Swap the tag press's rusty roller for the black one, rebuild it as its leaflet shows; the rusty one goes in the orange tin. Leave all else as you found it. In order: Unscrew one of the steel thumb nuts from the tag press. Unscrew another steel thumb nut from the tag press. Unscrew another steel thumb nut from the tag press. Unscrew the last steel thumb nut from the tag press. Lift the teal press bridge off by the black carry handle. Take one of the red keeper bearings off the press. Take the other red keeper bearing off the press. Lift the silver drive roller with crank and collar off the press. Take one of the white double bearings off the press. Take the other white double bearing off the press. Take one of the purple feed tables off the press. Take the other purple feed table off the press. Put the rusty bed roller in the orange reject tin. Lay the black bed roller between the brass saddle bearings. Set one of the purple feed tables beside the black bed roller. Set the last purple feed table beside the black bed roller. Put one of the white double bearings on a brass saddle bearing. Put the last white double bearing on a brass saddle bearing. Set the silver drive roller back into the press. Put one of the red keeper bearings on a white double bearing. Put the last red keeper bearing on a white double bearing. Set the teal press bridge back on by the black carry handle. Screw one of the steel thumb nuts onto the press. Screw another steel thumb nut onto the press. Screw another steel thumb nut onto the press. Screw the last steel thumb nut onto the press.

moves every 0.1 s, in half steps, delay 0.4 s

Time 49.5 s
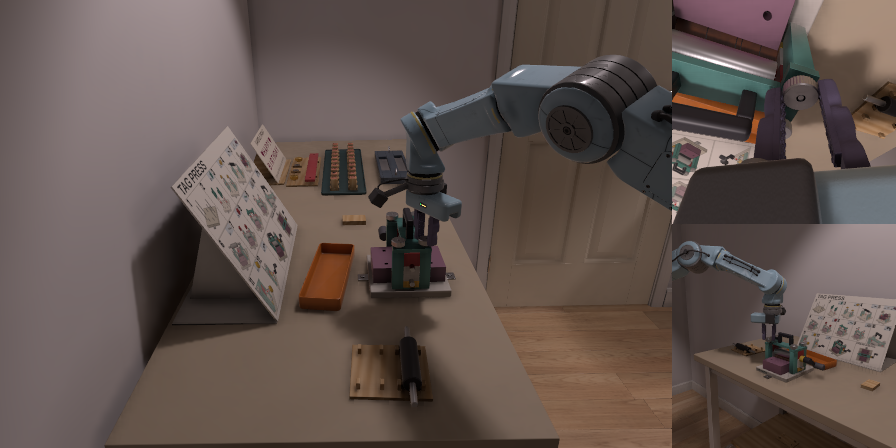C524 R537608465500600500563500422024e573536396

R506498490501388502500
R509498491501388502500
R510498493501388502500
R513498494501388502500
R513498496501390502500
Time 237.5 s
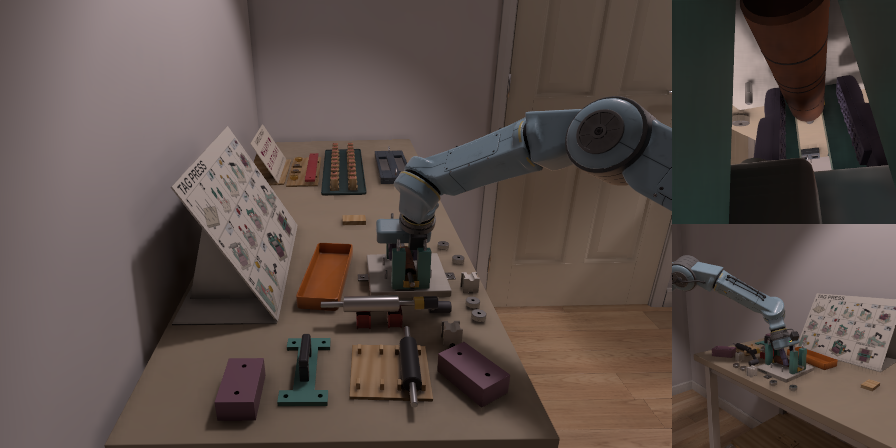C524 R536628485500593538400500500037e590550413

hold
hold
hold
hold
R500476500
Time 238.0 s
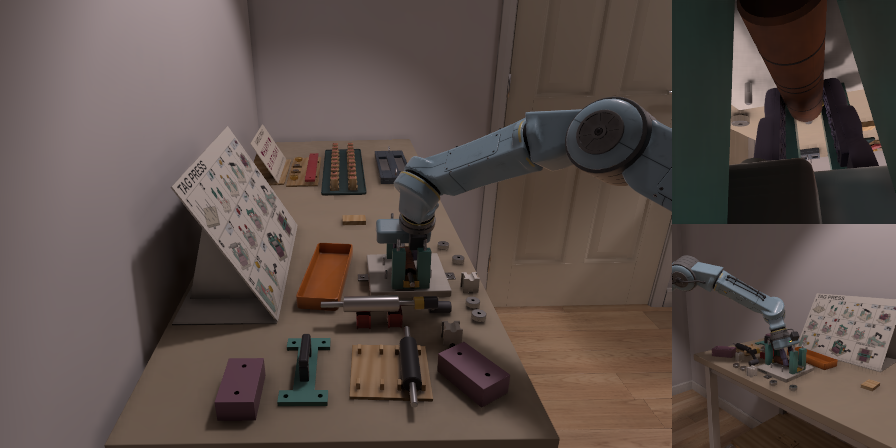C524 R536628485500593538400500500027e589550413

R500452500
R500434500
R500432500
R500428500
R496430497
R483438497500502504500
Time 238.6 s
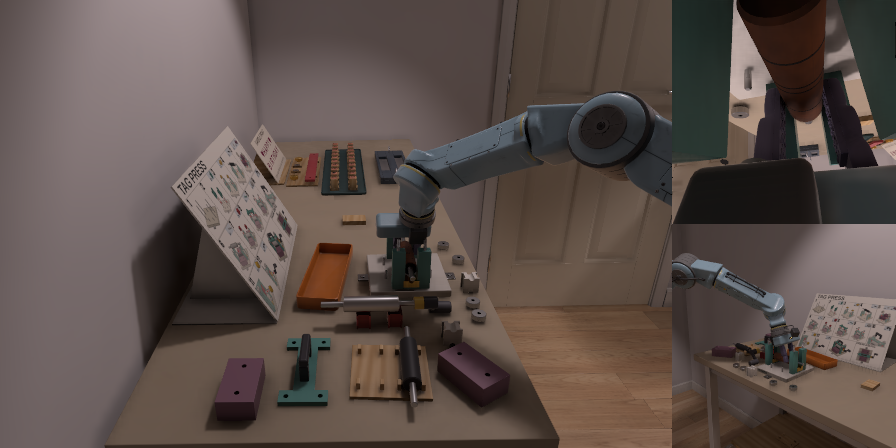C524 R536625485500593538400500500027e590548412

R464452495499504512500
R434470492499506521500
R411488490501510529500
R398504487502512532500
R394514487505512533500
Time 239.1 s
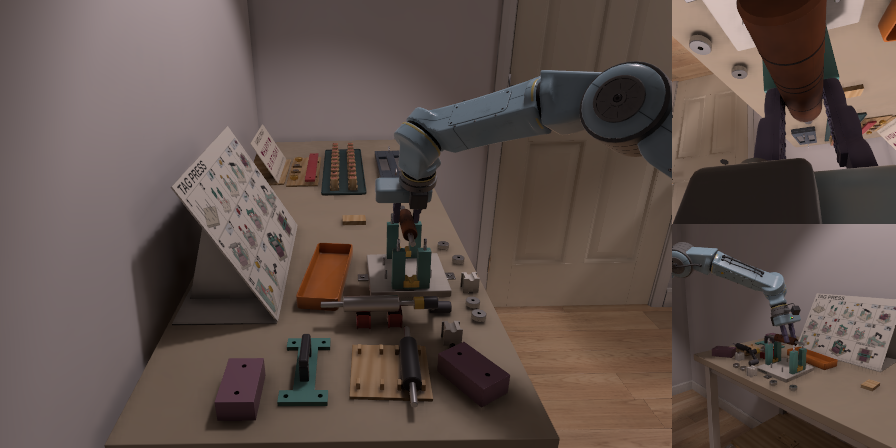C524 R535607485500593538400499500027e590539409

R398524487504510531500
R403532489503510530500
R428534493502508523500
R453532494503504516500
R479518499503502510500
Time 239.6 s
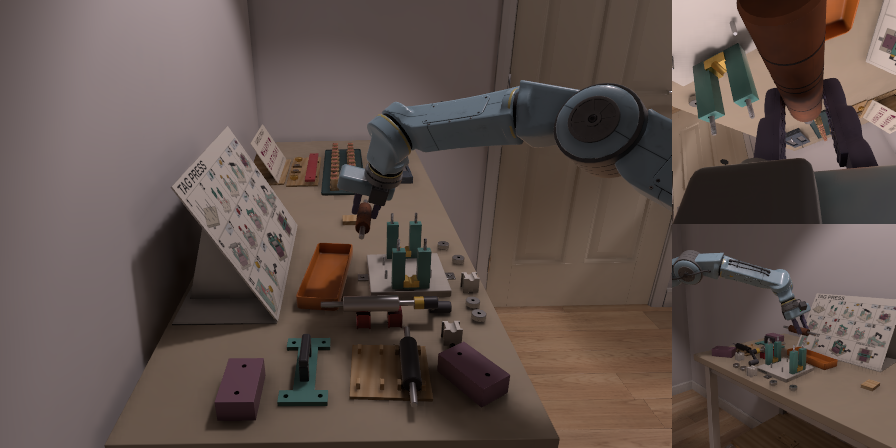C524 R514603482482590539403477508027e581547407

R496506500
R500500500
hold
hold
R500526500
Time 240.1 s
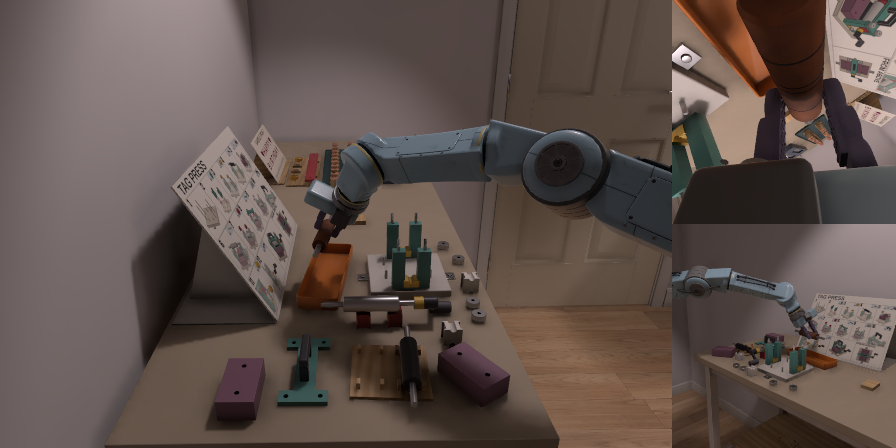C524 R494611480466584543411457514027e573558405

R499558503499500503500
R497586504500500504500e504552513
R498592505501500506500
R499574503
R500544500501500502500
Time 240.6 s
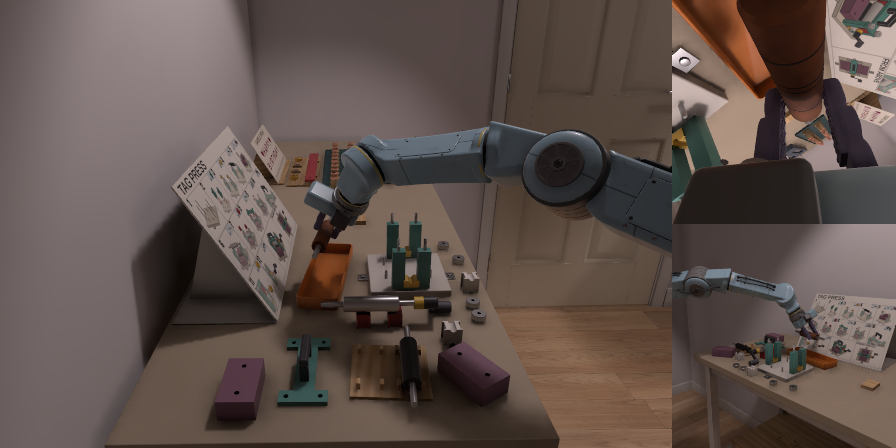C524 R494613480465583543411456514027e572560405

R501518497
hold
hold
R501502502500500500510
R501502502500500500509
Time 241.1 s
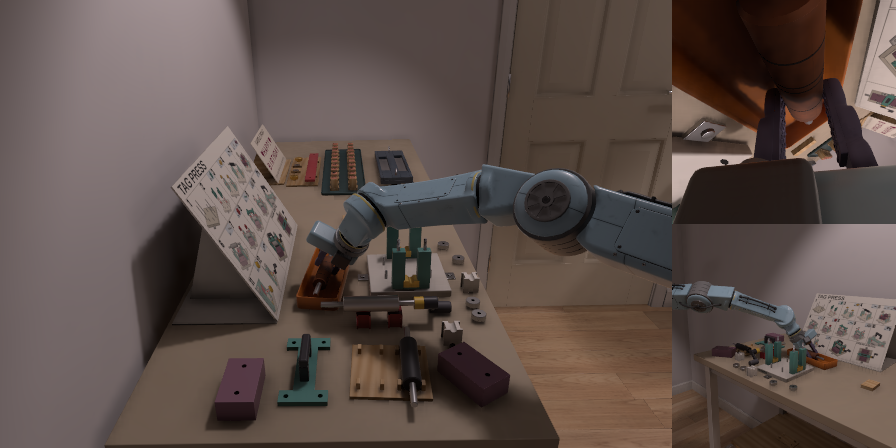C524 R493632481463582543413453514027e572573406

R500502500
hold
hold
hold
R502500499
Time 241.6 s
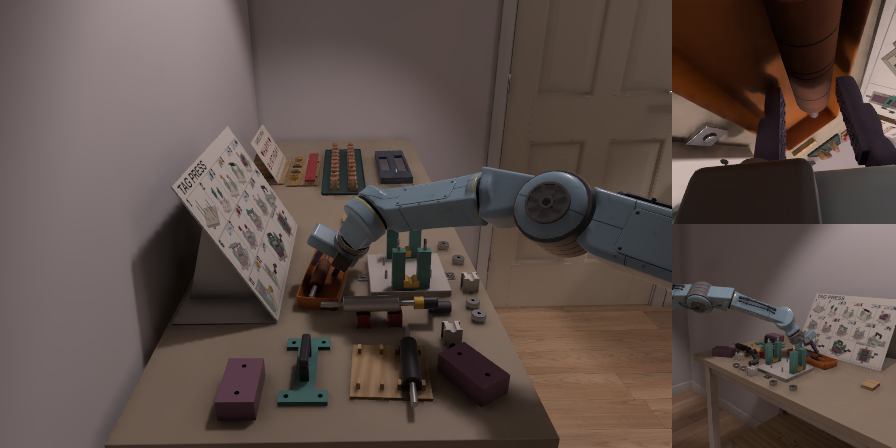C524 R493634481462582544413453513036e572573407

R502498499
R504490500
R509480500
R511468499
R513462494
R521456479500498496500
R533456457497498490500
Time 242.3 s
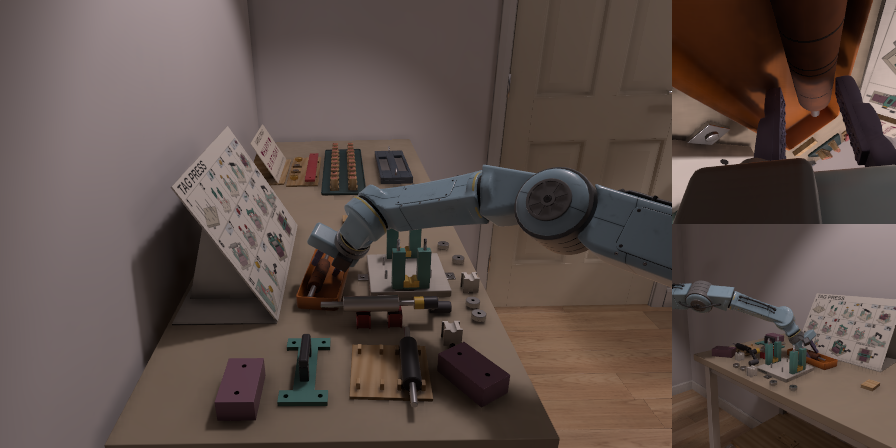C524 R494633480463582544413453514036e573571407

R542464435497498486500
R545476420497496481500
R549484409497496479500
R551490404496496478500
R553496399498496477500
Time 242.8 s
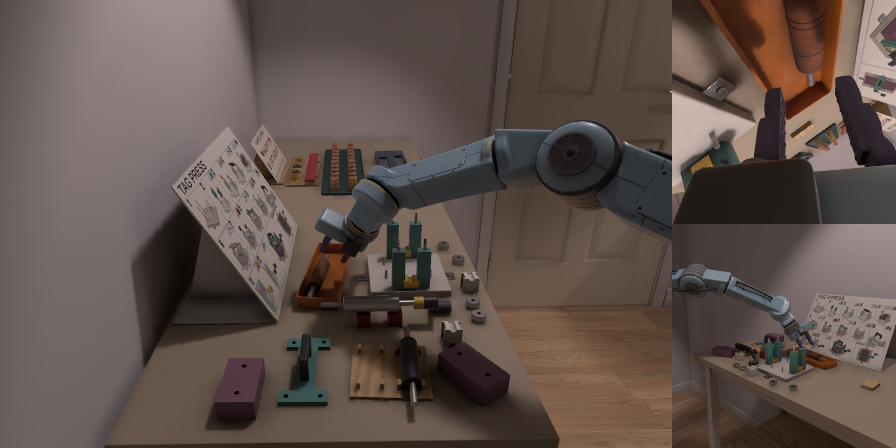C524 R498624477464583543412455513036e579554408

R551500399498496477500e500434455
R549504400497494475500
R551506399497494475500
R548510398498496477500
R545514405498496477500
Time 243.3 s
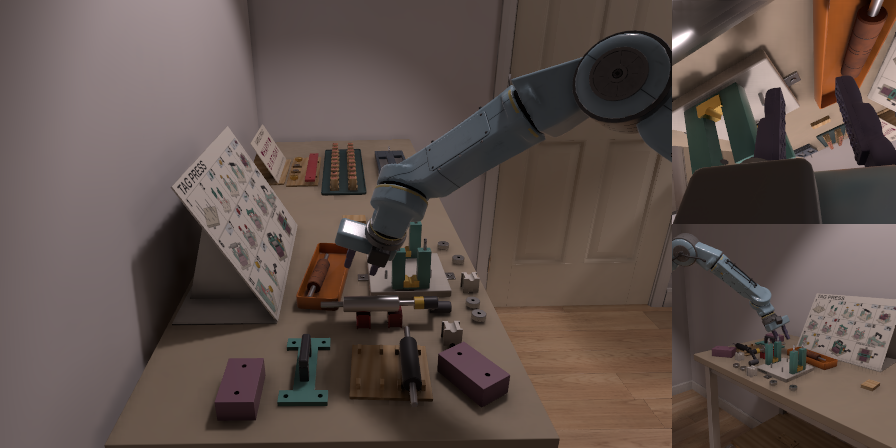C524 R512619454478589541405471511036e582528398

R536520424497496481500
R524522448498498487500
R511516472
hold
hold
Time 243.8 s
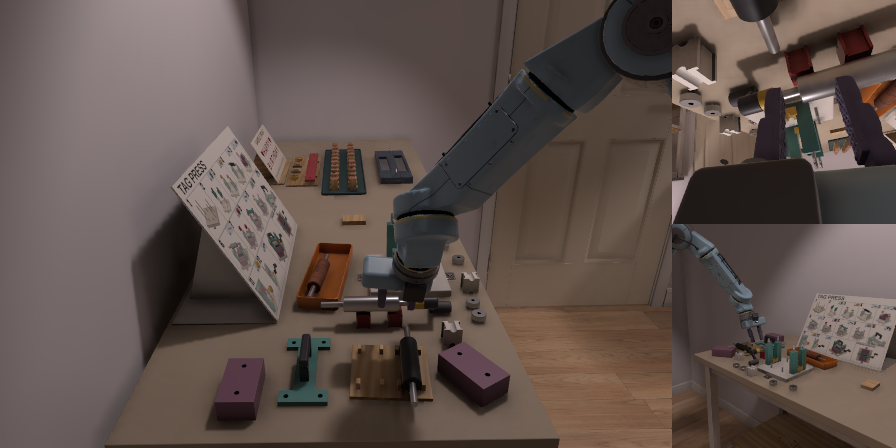C524 R526620427495592538401492507036e580515385

hold
R498498487
R499498476499498498500
R498504474
R498514479500498500500
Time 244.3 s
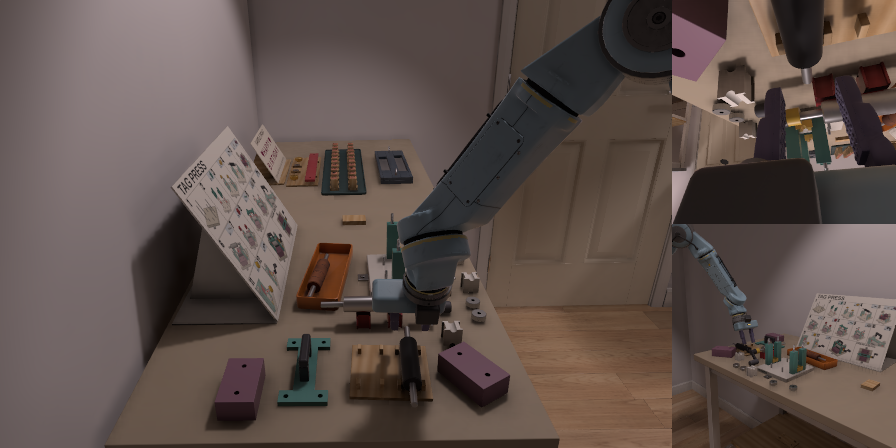C524 R530624418502593538400500505036e577514382

R497526486
R499532494
R500532500
R500526500
R497516499
